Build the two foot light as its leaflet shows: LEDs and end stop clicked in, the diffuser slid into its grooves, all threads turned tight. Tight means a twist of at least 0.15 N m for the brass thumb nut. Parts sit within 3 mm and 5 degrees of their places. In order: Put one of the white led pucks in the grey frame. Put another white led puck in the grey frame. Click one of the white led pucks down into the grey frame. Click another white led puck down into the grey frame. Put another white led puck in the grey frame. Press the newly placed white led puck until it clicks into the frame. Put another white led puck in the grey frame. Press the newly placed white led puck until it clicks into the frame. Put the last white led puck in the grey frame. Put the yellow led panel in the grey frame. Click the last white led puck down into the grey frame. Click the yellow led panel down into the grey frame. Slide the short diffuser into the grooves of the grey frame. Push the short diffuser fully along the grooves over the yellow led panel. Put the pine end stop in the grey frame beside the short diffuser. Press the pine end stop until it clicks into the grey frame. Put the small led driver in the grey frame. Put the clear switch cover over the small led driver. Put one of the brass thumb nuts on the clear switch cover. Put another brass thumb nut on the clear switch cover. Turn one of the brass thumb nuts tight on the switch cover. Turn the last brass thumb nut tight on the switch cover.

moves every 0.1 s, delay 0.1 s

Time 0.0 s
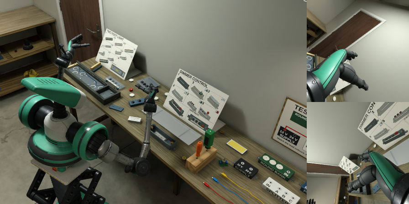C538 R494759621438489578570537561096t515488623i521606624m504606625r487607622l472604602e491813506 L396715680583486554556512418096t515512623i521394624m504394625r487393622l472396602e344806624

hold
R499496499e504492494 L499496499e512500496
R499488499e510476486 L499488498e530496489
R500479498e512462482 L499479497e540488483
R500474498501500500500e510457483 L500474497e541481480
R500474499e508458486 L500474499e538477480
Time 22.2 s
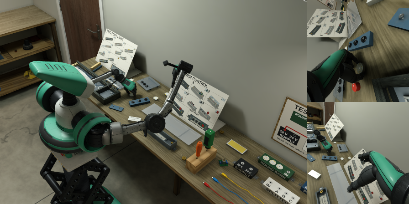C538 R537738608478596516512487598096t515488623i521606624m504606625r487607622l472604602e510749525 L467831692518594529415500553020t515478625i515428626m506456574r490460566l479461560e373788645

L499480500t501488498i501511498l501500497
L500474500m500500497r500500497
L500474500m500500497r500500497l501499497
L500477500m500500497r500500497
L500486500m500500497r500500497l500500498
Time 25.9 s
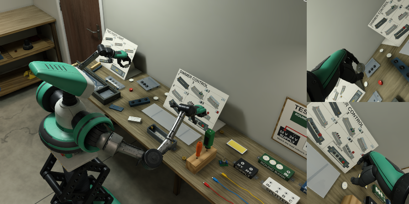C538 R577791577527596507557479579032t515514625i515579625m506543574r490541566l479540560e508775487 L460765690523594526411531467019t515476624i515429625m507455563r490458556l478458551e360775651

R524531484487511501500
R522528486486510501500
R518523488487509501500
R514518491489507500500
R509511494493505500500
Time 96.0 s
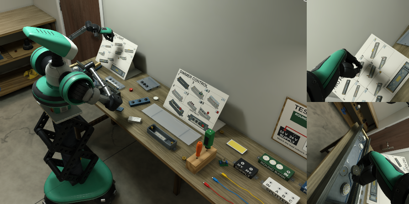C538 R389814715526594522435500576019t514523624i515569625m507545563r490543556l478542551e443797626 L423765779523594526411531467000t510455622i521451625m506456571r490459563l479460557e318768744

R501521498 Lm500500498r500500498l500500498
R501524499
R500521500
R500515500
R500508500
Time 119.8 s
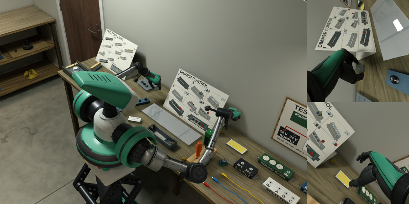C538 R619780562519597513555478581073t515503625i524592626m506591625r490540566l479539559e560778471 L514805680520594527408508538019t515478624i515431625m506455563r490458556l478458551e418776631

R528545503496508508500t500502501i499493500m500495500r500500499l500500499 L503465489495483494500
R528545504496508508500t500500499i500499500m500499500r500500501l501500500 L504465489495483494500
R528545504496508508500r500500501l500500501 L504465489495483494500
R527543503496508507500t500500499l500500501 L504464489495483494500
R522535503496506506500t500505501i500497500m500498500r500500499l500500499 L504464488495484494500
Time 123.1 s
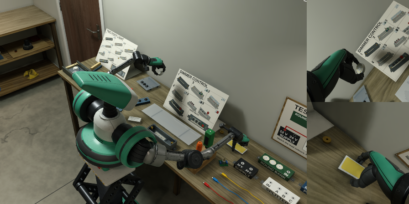C538 R639831564500600500572501569061t515509624i524585625m506585625r490540566l479539560e557781494 L519765667524594526410532469019t515478624i515431625m506455563r490457556l478458551e414768633

R499499500500499500500t500505500i500495500m500495500
Rt500504500i500495500m500495500
Rt500499500i500499500m500500501
R500498500t500507500i500497500m500498500l500500499
R500494499t501516499i499494500m500494499r500500497l500500497
R500488499t502522497i499491499m500491498
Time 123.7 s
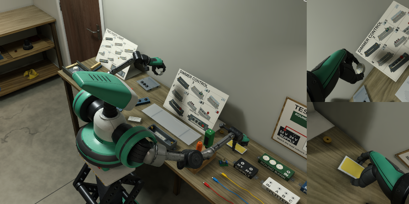C538 R639831564500600500572501570054t515512624i524581626m506581625r490540566l479539560e557781494 L519764667524594526410532469019t515478624i515431625m506455563r490457556l478458551e414768633

R500480500t501519497i499490499r500500497l501500497
R500474500t501520496i499488498m500488497r500500497l501501497
R500472500
R500475500r500500497l500500498
R499485500m500490498l500500498
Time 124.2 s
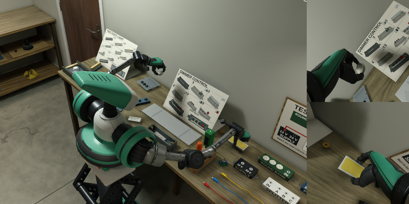C538 R639821564500600500572501569050t515514624i523580625m506580625r490540561l479540555e558779493 L519764667524594526410532469019t515478624i515431625m506455563r490457556l478458551e414768633

Rt501521497r500501497l500500498
hold
Rl500501499
R500499500r500501499l500501499
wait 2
Rt502522496r499501499l500501499
R499497500 L500500499500501500500
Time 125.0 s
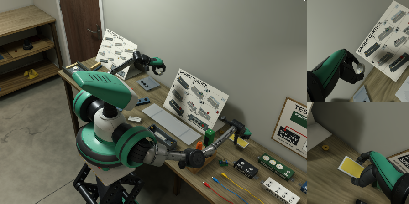C538 R639817564500600500572501570050t515514624i523579625m506580625r490542557l478541552e559778493 L519764667524594526410532469019t515478624i515431625m506455563r490457556l478458551e414768633

R493488499501499498500 L500504494500504501500
R487476497502497496500 L501509487501508502500
R480464496504494494500e501506470 L502514480503512503500
R475455495505493493500 L502517476504516504500
R472451495505492492500 L503520474504517504500
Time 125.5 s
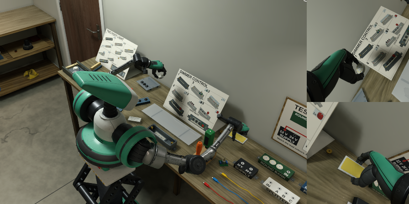C538 R633806563507600504567493574050t515514624i524580625m506580625r490542556l478542551e559780485 L520769660524594525406529483019t515478624i515431625m506455563r490457556l478458551e413769633

R471450496504492492500 L503520474504517504500e494502499
R471451496504492492500 L503520475503517504500
R472451495504492492500 L503519475503517504500
R473450495504492492500 L504519474503517504500
R474453496504492492500 L503520474504517503500
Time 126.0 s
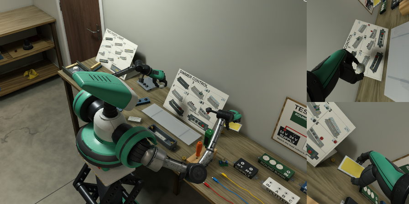C538 R619780561521597514554477581050t515514624i524579625m506580625r490542556l478542551e559780471 L522780647525594523404522515019t515478624i515431625m506455563r490457556l478458551e411771632

R478461497503494493500 L503520474504518503500
R483471497502496495500 L503520474503518504500
R491484499501497498500 L504519474503517504500
R498494499 L504520474504517504500
L504520475505517504500
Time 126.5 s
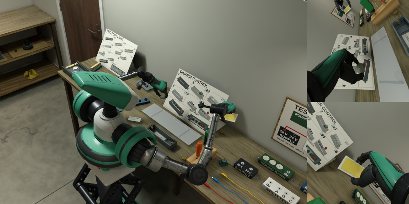C538 R610765560529594520544469584050t515514624i524579625m506580625r490542556l478542551e560777467 L524791632526594522413513547019t515478624i515431625m506455563r490457556l478458551e413775631

L503519475505517504500
L503519474504516504500
L503518475504516504500
L502515480504513503500
L502511485503509502500
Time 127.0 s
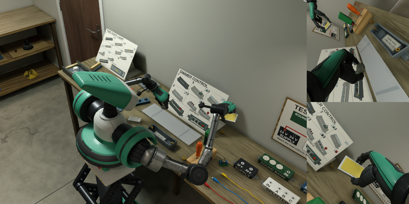C538 R610765560528594520544469584050t515514624i524579625m506580625r490542556l478542551e560776467 L526801619526594522430502572019t515478624i515431625m506455563r490457556l478458551e419779630

L501506492502505501500
hold
hold
hold
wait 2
B500502500
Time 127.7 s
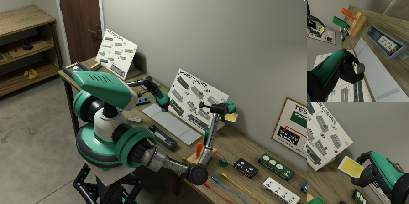C538 R610765560528594520544469584050t515514624i524579625m506580625r490542556l478542551e560776467 L526803616526594523435500576019t515478624i515431625m506455563r490457556l478458551e421780629

B499505500
R499499501 L499500500 B499509500
B498512500
B497516501
B497519501
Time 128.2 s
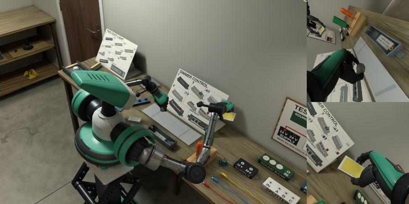C538 R607765563528594520544469584050t515514624i524579625m506580625r490542556l478542551e558776470 L523804619526594523435500576019t515478624i515431625m506455563r490457556l478458551e418780631

B497523501
B496526500
B495529500
B494532501
B494535501
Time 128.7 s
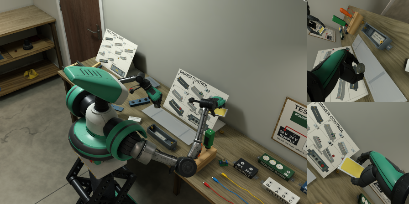C538 R597765572528594520544469584050t515514624i524579625m506580625r490542556l478542551e548776478 L513804628526594523435500576019t515478624i515431625m506455563r490457556l478458551e408780640

B494538501
B494541501
B493544501
B492546501
B492548501
